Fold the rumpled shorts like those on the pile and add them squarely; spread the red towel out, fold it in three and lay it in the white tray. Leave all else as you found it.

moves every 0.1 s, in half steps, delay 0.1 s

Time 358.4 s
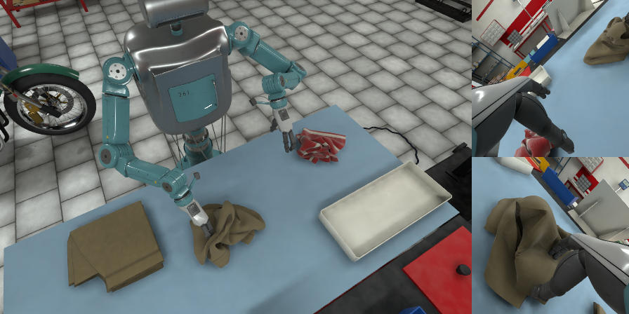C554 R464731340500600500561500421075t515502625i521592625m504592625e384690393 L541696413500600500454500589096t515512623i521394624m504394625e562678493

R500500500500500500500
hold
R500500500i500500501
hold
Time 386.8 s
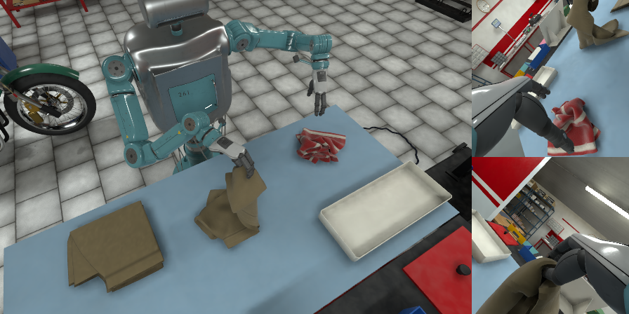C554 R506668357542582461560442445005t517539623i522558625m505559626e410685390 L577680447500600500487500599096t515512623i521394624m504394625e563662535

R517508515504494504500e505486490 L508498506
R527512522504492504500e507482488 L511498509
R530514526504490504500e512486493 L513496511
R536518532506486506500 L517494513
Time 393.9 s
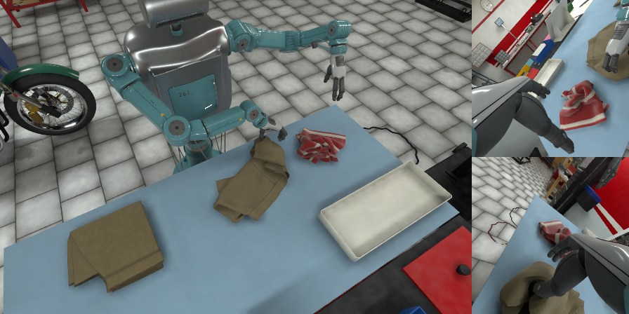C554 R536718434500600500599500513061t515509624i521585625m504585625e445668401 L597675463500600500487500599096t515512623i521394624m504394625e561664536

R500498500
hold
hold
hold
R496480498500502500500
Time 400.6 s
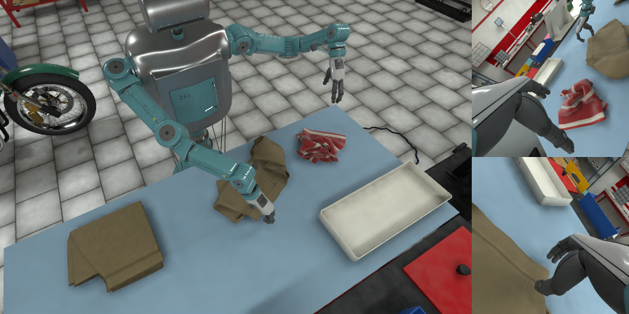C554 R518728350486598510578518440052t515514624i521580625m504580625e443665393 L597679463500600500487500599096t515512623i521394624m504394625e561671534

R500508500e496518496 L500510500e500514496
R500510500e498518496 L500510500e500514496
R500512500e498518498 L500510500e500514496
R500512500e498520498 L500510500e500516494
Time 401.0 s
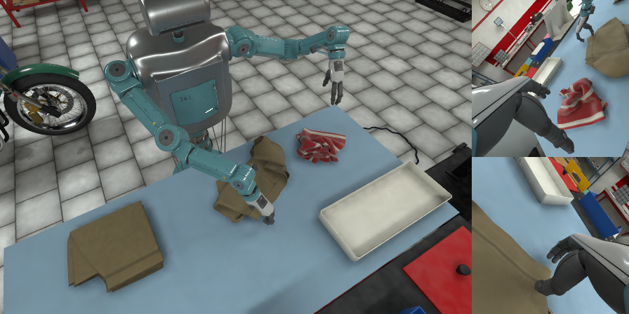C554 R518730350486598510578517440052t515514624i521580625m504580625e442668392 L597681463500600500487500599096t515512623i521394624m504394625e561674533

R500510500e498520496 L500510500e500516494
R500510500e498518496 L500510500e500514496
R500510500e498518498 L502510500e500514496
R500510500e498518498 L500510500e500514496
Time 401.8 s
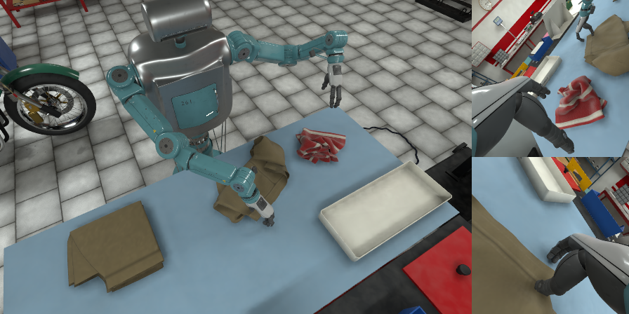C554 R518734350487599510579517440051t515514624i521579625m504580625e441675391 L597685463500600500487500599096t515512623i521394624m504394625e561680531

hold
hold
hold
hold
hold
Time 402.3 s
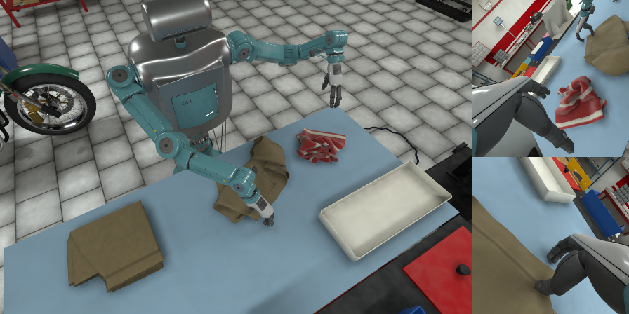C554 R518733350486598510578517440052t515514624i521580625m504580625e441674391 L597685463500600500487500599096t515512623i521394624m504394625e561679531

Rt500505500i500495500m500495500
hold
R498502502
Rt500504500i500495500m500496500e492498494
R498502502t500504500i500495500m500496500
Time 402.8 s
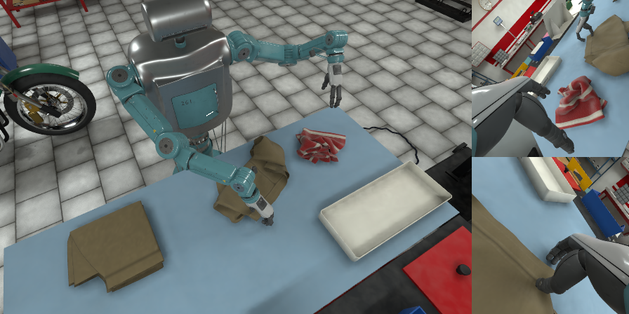C554 R518734350486598510578517441042t515518624i521575625m504575625e441675390 L597685463500600500487500599096t515512623i521394624m504394625e561679531

R498502500m500496500
R498502502t500503500i500495500m500496500e494496494
Rt500504500i500495500m500496500e495494492
R498502500m500496500
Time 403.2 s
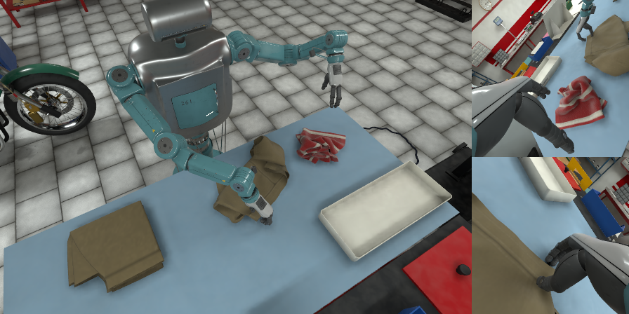C554 R517734350486598510578518441032t516522624i521569625m504570625e440674389 L597685463500600500487500599096t515512623i521394624m504394625e561679531

R498502500t500504500i500495500m500496500
Rt500504500i500495500m500496500e494494496
R498502502t499504500m500496500
Rt499504500i500495500m500496500
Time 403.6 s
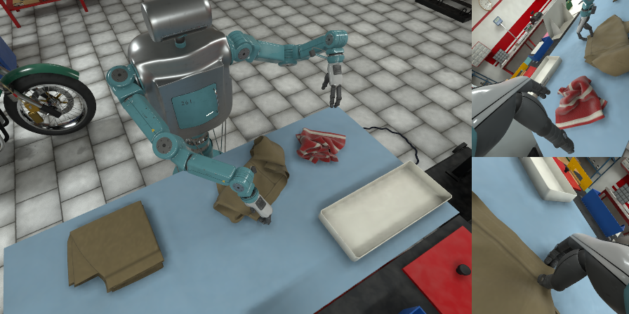C554 R517734350486598510578517440024t516526624i521564625m504566625e439673388 L597685463500600500487500599096t515512623i521394624m504394625e561679531

R498502502t500504500i500495500m500496500e496496496
R498502502t500504500i500495500m500496500e494494494
Rt500505500i500495500m500496500e496494494
R498502502i500495500m500496500
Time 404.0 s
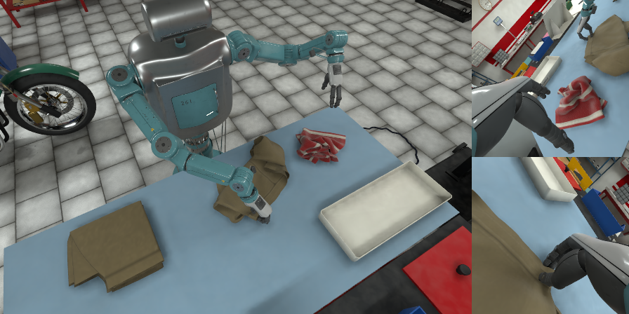C554 R517734351486598510578517440015t515530624i521558625m504561625e438672387 L597685463500600500487500599096t515512623i521394624m504394625e561679531

Rt500505500i500495500m500496500
Rt500505500i500494500m500495500e498494496
R498504502t500506500i500493499m500495500
Rt500503499m500495500
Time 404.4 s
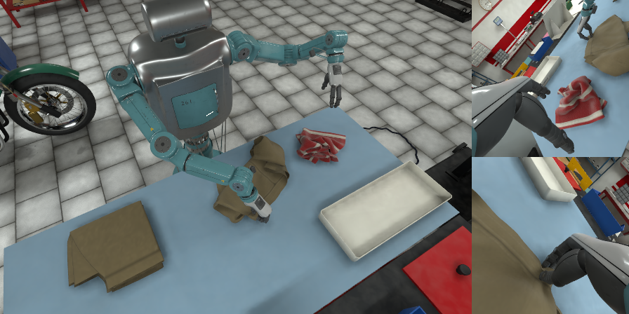C554 R517734351486599510578517440009t515532625i521555627m504555625e437671386 L597685463500600500487500599096t515512623i521394624m504394625e561679531

Ri500497499m500495500e498494498
R498504502502502500500m500495500
Rm500495500
R498502500500500500500t501503499i500497499m500499499
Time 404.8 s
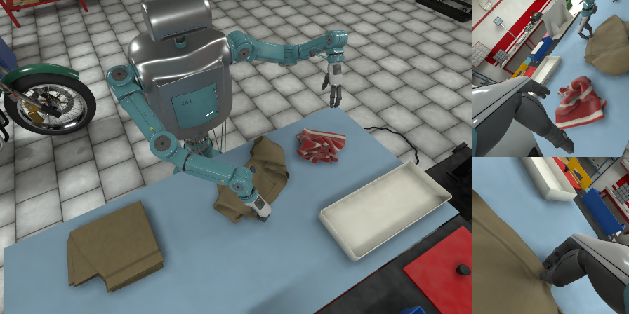C554 R516734351486598511578518440004t514533625i521553626m504551626e437671386 L597685463500600500487500599096t515512623i521394624m504394625e561679531

Rt502513496i499490496m500497497
Rt503523492i498483493m500494496
R500502500t504529488i498480491m501491496
Rm501492496
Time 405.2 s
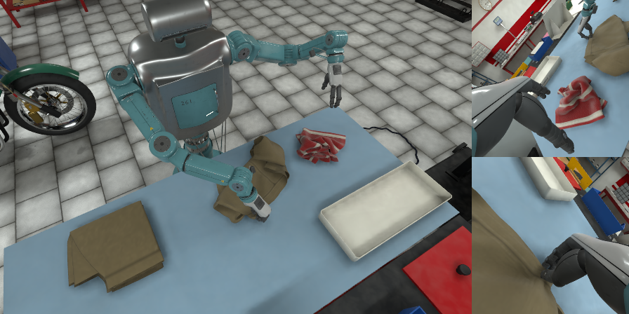C554 R516735351486598511578517440000t514536624i522550625m504550625e437671386 L597685463500600500487500599096t515512623i521394624m504394625e561679531

Rt504528488
Rt504529488i498481491m500492496
Rm500491495
Ri498480490
R500500500t505529487i498479490
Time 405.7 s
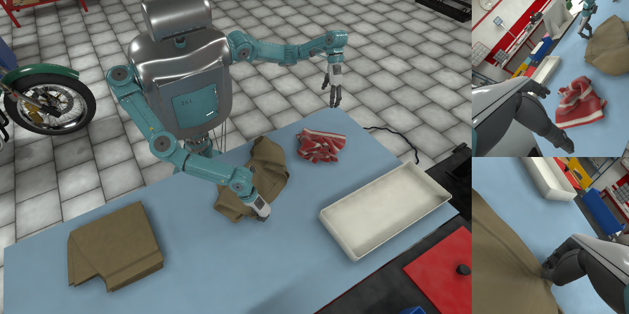C554 R516735351486598511578517440000t514536624i521550626m503549625e437671386 L597685463500600500487500599096t515512623i521394624m504394625e561679531

R498488502498500498500
R494474506498500496500
R489458509496500494500t505530487m503491495
R485448513494500494500
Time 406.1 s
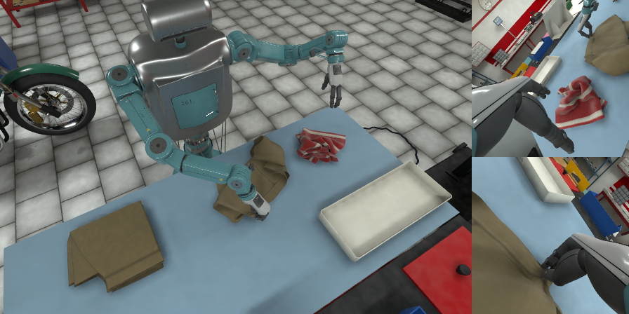C554 R515730352489599509579514440000t514536624i522549625m503549625e432670382 L597685463500600500487500599096t515512623i521394624m504394625e561679531

R483440515493500492500
R479434515493502492500m498490495
R475432512495502492500
R473432510495504490500e455476475
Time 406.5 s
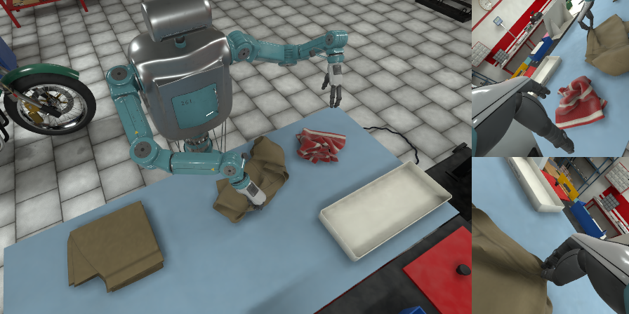C554 R511716355495600503579506439000t513536624i522549625m505549625e421667376 L597685463500600500487500599096t515512623i521394624m504394625e561679531

R471434510493504490500e455474477
R469436510493504492500
R465438508493504492500
R464436506493504492500
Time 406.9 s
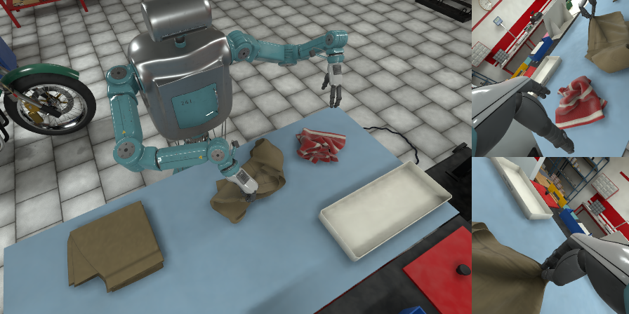C554 R506704357502600498577498436000t512537624i521548625m504549625e414664372 L597685463500600500487500599096t515512623i521394624m504394625e561679531

R460436503493504492500
R458438503493504492500
R460444503493504492500
R462450502495504492500
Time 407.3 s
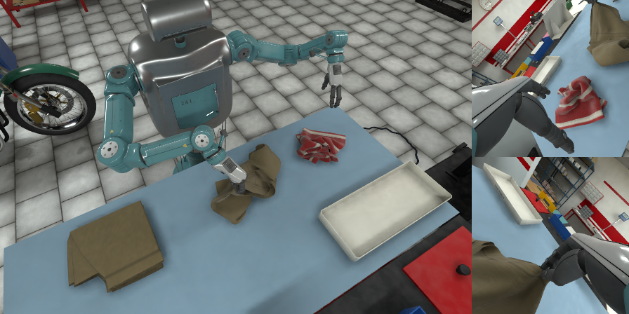C554 R497691357509599492575488434000t512537624i521548625m504549625e404660370 L597685463500600500487500599096t515512623i521394624m504394625e561679531

R468460500496502494500
R476470498496502496500
R488484499e486488497
hold
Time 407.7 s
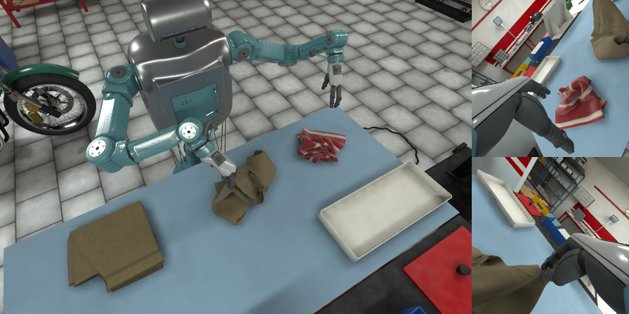C554 R491683357513598488573483433000t512537624i521548625m504549625e397657369 L597685463500600500487500599096t515512623i521394624m504394625e561679531

R500500500
hold
hold
hold
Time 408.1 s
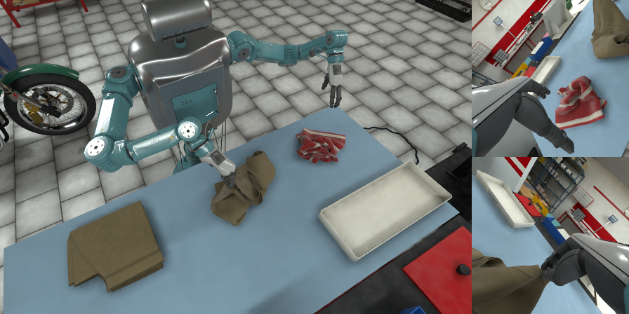C554 R491683357513599489573483433000t512537624i521548625m504549625e396656368 L597685463500600500487500599096t515512623i521394624m504394625e561679531

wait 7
R498486500498500498500 L492498498498502500500
R496470502494500496500 L484496493498504500500
R492454501492500494500 L479492489496506500500
R492444501491500491500 L473490486494506500500
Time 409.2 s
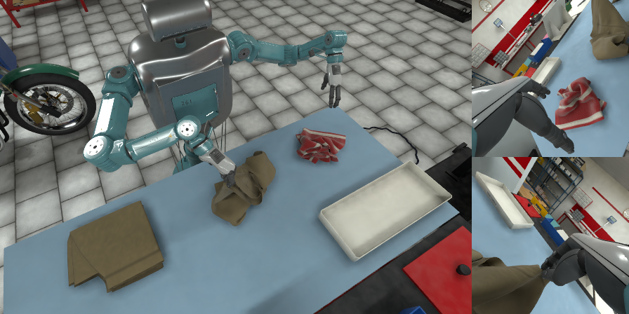C554 R491680358514598487572481434000t512537624i521548625m504549625e396655368 L595684462500600499488501599096t515512623i521394624m504394625e561680531

R490436501491500489500 L467490484492508499500
R490430503489500487500 L465490484492510501500
R492426503489500487500e488470499 L463490484494510502500
R492426503489500487500e488468499 L463492482494510500500
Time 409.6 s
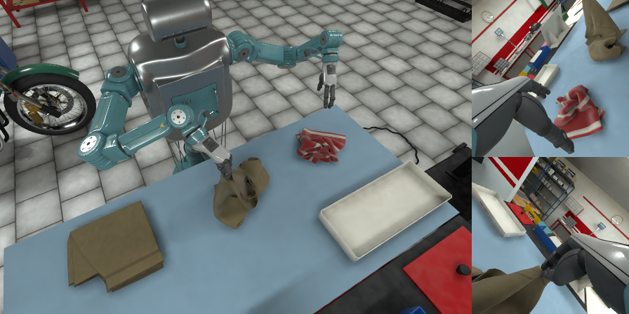C554 R489667358522596480571470436000t512537624i521548625m504549625e393651368 L589682459500600494494506600096t515512623i521394624m504394625e560681531

R494426506489500487500e490470499 L463494482492508499500
R494428506489500487500 L463494482492508501500
R494426504489500489500 L465496482492510501500
R494426504489500489500 L465498482492510499500
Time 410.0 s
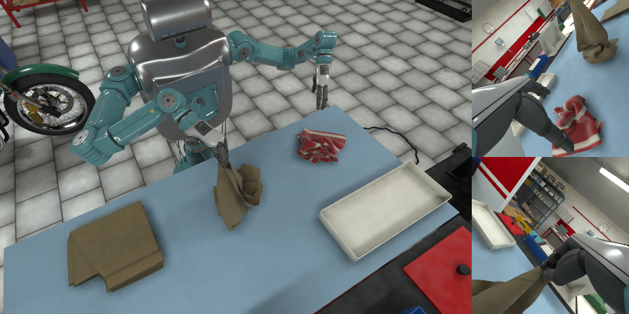C554 R488651358531591472567459438000t512537624i521548625m504549625e391645368 L581681455500599489500511599096t515512623i521394624m504394625e559683530

R496428506489500487500 L465500482492510501500
R498428506489500487500 L465500482492512501500
R498428506489500487500 L465500482490512501500
R498426506489500487500e500466504 L467500480490510501500
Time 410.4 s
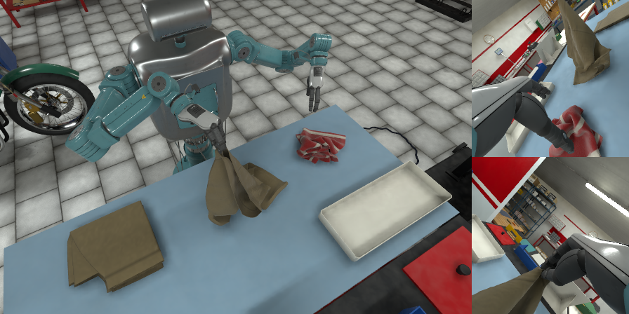C554 R487636359538586465563448442000t512537624i521548625m504549625e391640368 L573680451498599483508517598096t515512623i521394624m504394625e558686529

R500426506489500487500 L467500478492510503500
R500426506489500489500m501489494 L467500476492512503500
R500428506489500489500 L467500476492512501500
R500428506489500487500 L469500476490512501500
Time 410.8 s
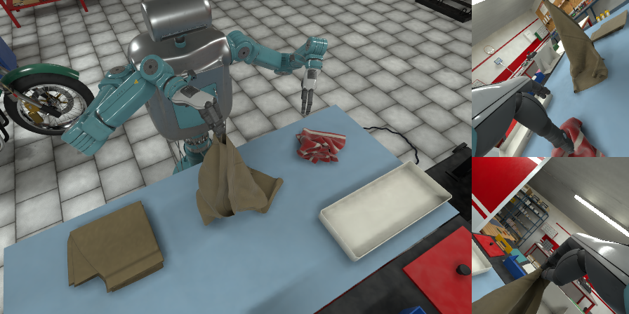C554 R488618360546578457558437448000t513537624i521548625m506549625e392632369 L565680445495597477517524596096t515512623i521394624m504394625e557689526

R499428508489500487500 L470502474490510501500
R501428508489500487500 L472500474492510501500
R504432506489500489500 L473500476492510501500
R502440506491500489500e505472508 L475500478492510501500
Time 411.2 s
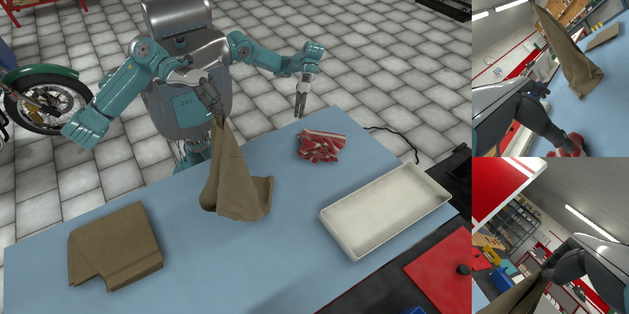C554 R488603361552570452552429453000t513536624i522547625m507549626e395627370 L559680439492595471524530592096t515512623i521394624m504394625e557691524

R502452506493500492500 L479500483494508502500
R502464504494500494500 L485500487496506502500
R502480502
R500492502498500498500 L498500498
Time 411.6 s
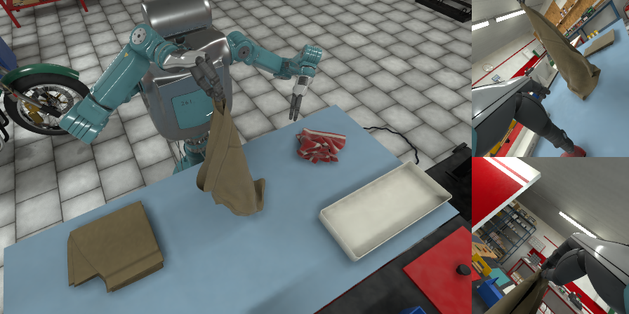C554 R489594362556565448548424456000t513536624i522547625m507549626e395623371 L555680436490594468528533590096t515512623i521394624m504394625e557692523

hold
hold
hold
hold
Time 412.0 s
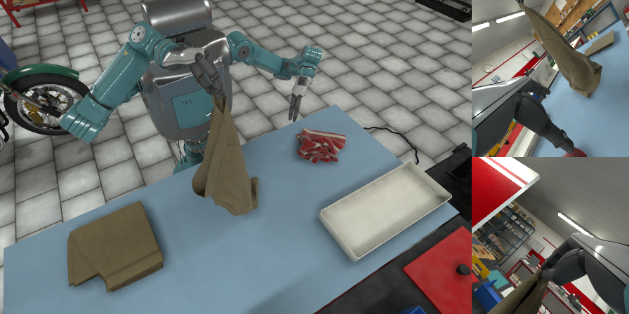C554 R489593362556564448547423457000t513536624i522547625m507549626e396623371 L555680436490594468528534590096t515512623i521394624m504394625e557692522

hold
hold
hold
hold
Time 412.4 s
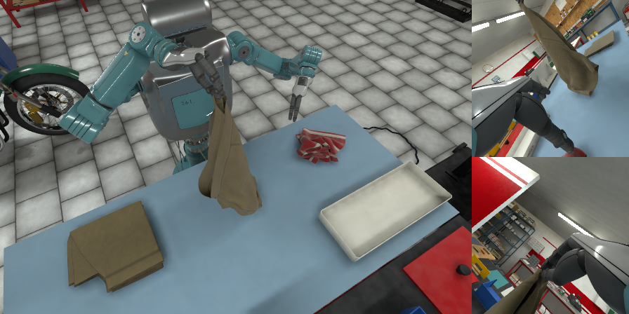C554 R489593362556564448547423457000t513536624i522547625m507549626e396623371 L555680436490594468528534590096t515512623i521394624m504394625e557692522

hold
hold
hold
hold
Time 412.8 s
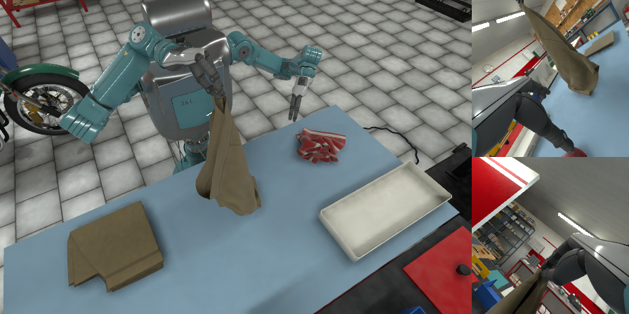C554 R489593362556564448547423457000t513536624i522547625m507549626e396623371 L555680436490594468528534590096t515512623i521394624m504394625e557692522

hold
hold
hold
hold
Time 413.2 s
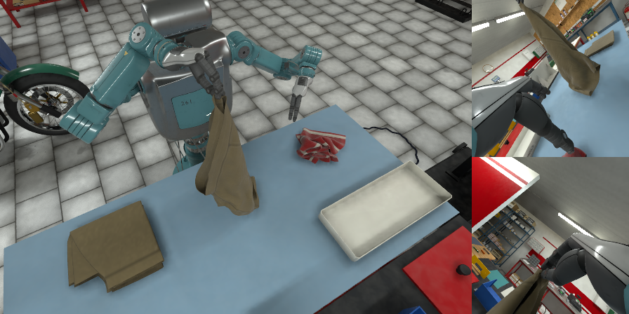C554 R489593362556564448547423457000t513536624i522547625m507549626e396623371 L555680436490594468528534590096t515512623i521394624m504394625e557692522

hold
hold
hold
hold
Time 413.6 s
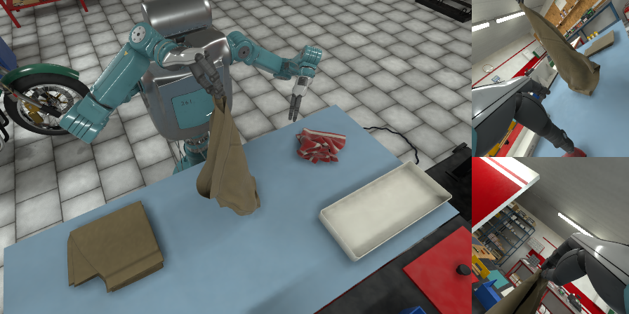C554 R489593362556564448547423457000t513536624i522547625m507549626e396623371 L555680436490594468528534590096t515512623i521394624m504394625e557692522

hold
hold
hold
hold
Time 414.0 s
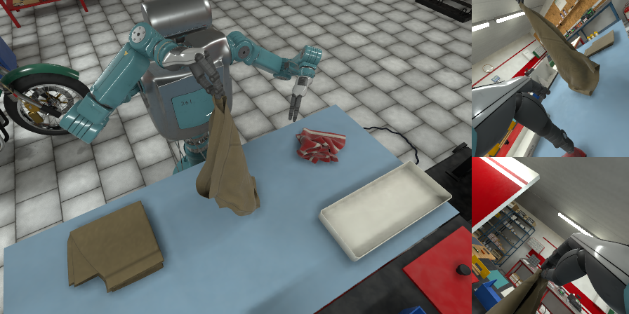C554 R489593362556564448547423457000t513536624i522547625m507549626e396623371 L555680436490594468528534590096t515512623i521394624m504394625e557692522

hold
hold
hold
hold
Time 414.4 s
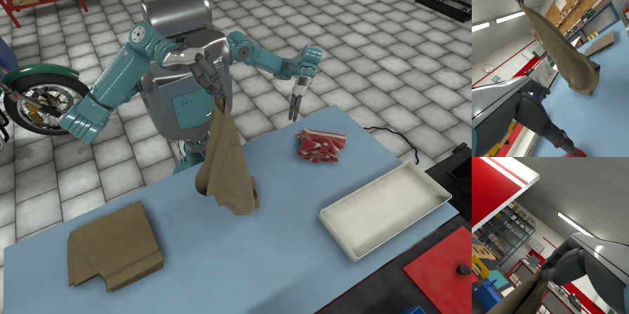C554 R489593362556564448547423457000t513536624i522547625m507549626e396623371 L555680436490594468528534590096t515512623i521394624m504394625e557692522

hold
hold
hold
hold
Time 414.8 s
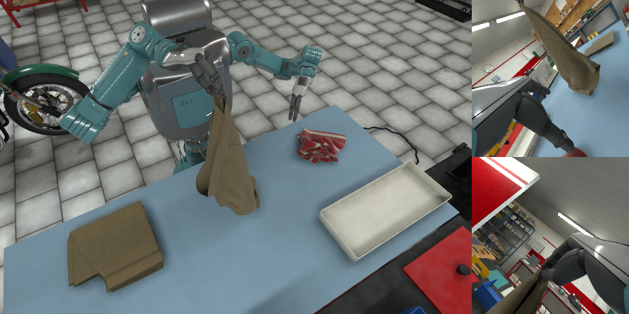C554 R489593362556564448547423457000t513536624i522547625m507549626e396623371 L555680436490594468528534590096t515512623i521394624m504394625e557692522

hold
hold
hold
hold
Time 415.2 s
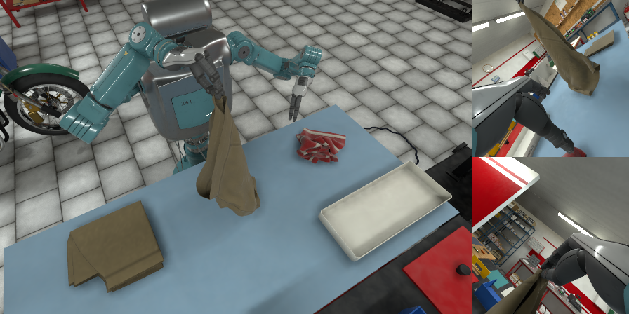C554 R489593362556564448547423457000t513536624i522547625m507549626e396623371 L555680436490594468528534590096t515512623i521394624m504394625e557692522

R496492502500494500500
R492482505500488498500
R488472507498482496500
R485464509498478496500
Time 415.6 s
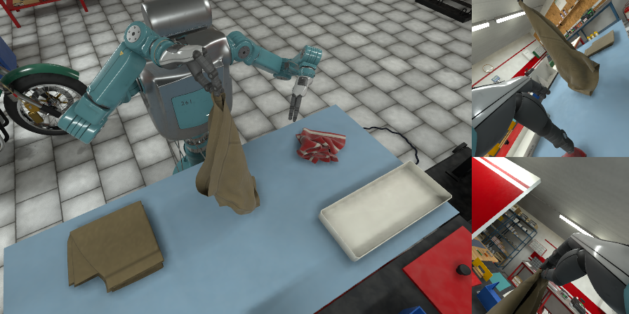C554 R487590363561563452550423461000t513536624i522547625m507549626e393624371 L555680436490594468528534590096t515512623i521394624m504394625e557692522

R483460511498474496500
R483458513498472496500
R483460513498470496500
R483462511496470496500
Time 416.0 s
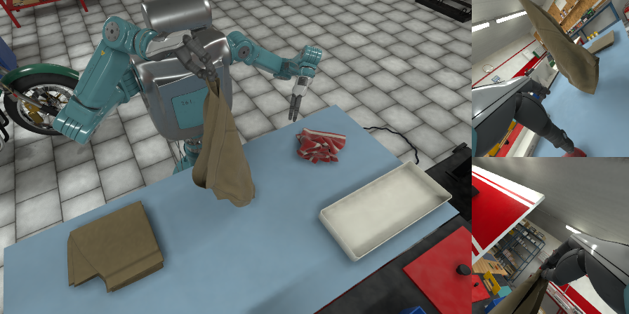C554 R485583366570561463554421470000t513536624i521547625m507549626e391624371 L555680436490594468528534590096t515512623i521394624m504394625e557692522

R485468511496470494500
R487476513498470494500
R489484511498470496500
R489488511498470498500
